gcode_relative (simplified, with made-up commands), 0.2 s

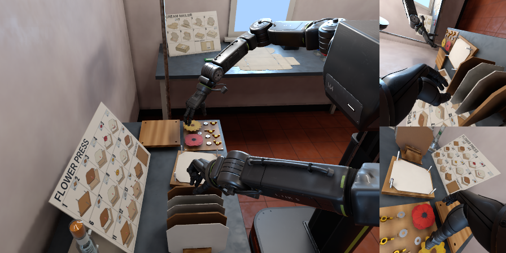R 533 -246 116, 0 0 -100, 77 64 0, 81, tips 13 -11 103, 20 89 104, 5 89 105, -9 33 56, -18 32 51. L 564 186 205, 50 0 -87, 0 100 0, 13, tips 13 -27 104, 19 -52 106, 5 -52 106, -8 -34 55, -18 -33 50. Base. Camera 596 610 736, -3 -79 -61, -100 4 0

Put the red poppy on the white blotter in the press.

T1 G91 G1 X0.5 Y1.3 Z-3.8
T2 G91 G1 X0.0 Y0.0 Z0.0 A0.0 B0.0 C0.0 S13.0
